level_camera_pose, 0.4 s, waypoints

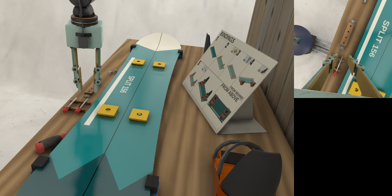R -198 444 947, 0 100 5, 100 -1 7, 46. Base. Camera 483, 3 46 89, 100 -7 0
R450611487500600505600499507046 B500500500

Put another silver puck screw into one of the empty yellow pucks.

R458610525500600503593499536046
